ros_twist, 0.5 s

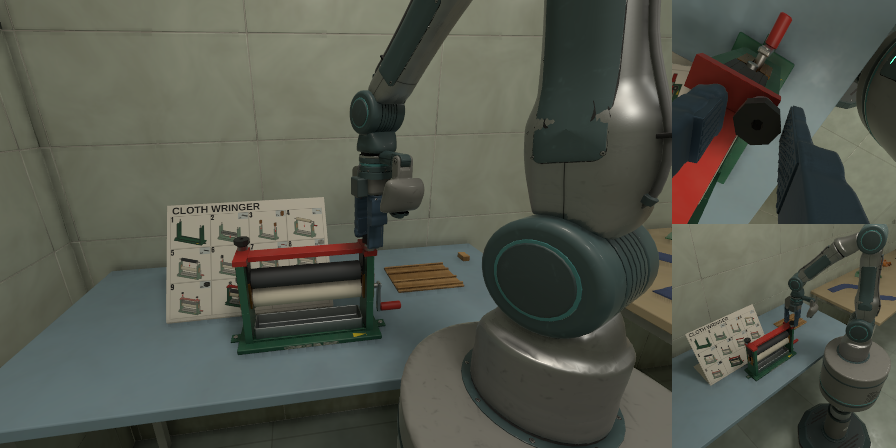R 302 196 238, 0 0 -100, -89 -45 0, 42. Base. Camera -294 220 481, 94 8 -33, 8 -100 -2

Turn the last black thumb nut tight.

twist: {linear: {x: 0.031, y: -0.016, z: 0.000}, angular: {x: 0.00, y: 0.00, z: 1.87}}
gripper: {position: 0.042}
cmd_vel: {linear: {x: 0.000, y: 0.000}, angular: {z: 0.000}}
